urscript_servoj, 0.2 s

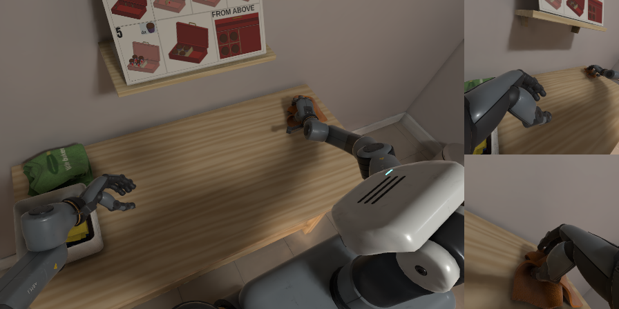R joints 43 47 -84 26 -58 -22 172, 721 -531 808, 52 -24 -82, 73 -36 58, 43, tips 17 17 123, 26 76 125, 6 77 125, -15 75 121. L joints 68 100 -105 115 5 23 124, 493 226 1014, -16 -69 -71, -97 23 0, 35, tips 16 -21 124, 26 -73 125, 6 -73 125, -15 -73 121. Torso joints 708. Base. Camera 66 227 1757, 48 -34 -81, -46 -88 10
servoj([0.7529, 0.8290, -1.4682, 0.4550, -1.0083, -0.3908, 3.0105]) # right
rq_move(142) # right
set_thumb([0.017, 0.017, 0.123]) # right
set_index([0.026, 0.076, 0.125]) # right
set_middle([0.006, 0.077, 0.125]) # right
set_ring([-0.015, 0.075, 0.121]) # right
servoj([1.1950, 1.7526, -1.8392, 2.0153, 0.0788, 0.4079, 2.1666]) # left
rq_move(161) # left
set_thumb([0.016, -0.021, 0.124]) # left
set_index([0.026, -0.073, 0.125]) # left
set_middle([0.006, -0.073, 0.125]) # left
set_ring([-0.015, -0.073, 0.121]) # left
set_torso([0.708])
set_base([0.000, 0.000, 0.0000])

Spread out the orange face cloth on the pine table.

servoj([0.7458, 0.8357, -1.4617, 0.4733, -0.9960, -0.4000, 2.9918]) # right
rq_move(223) # right
set_thumb([0.019, 0.043, 0.117]) # right
set_index([0.025, 0.061, 0.122]) # right
set_middle([0.006, 0.069, 0.123]) # right
set_ring([-0.014, 0.071, 0.121]) # right
set_index([0.026, -0.072, 0.125]) # left
set_ring([-0.015, -0.074, 0.121]) # left
set_base([0.000, 0.000, -0.0001])
